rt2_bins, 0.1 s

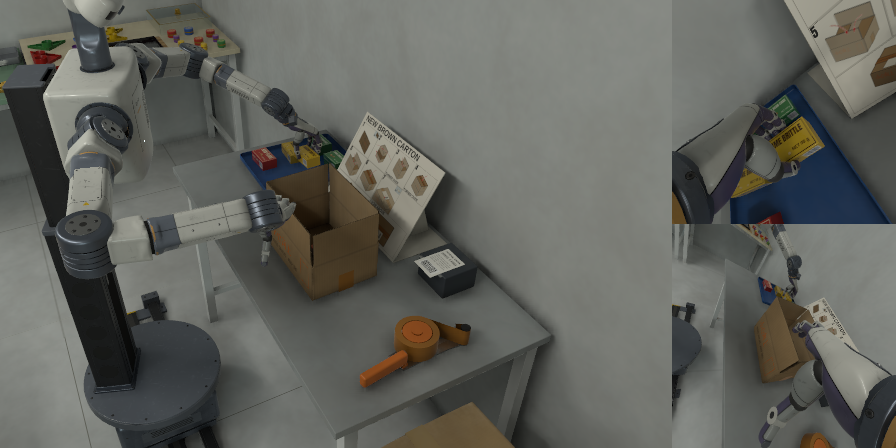R 430 -351 283, 3 17 -98, 21 96 17, 96, tips 15 -36 106, 21 130 107, 4 131 108, -13 130 104, -31 125 83. L 580 359 90, -2 -7 -100, -95 -31 4, 44, tips 16 -15 124, 21 -74 125, 4 -74 125, -13 -73 122, -28 -71 109. Base. Camera 428 -1485 1154, 11 80 -59, 99 -13 0

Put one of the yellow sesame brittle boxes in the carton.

0 128 128 128 128 128 128 0 128 128 128 128 128 128 128 128 128 128 128 128 128 128 128 129 112 142 117 117 111 177 128 128 128 128 128 128 128 128 128 128 128 128 128 128 128 128 128 128
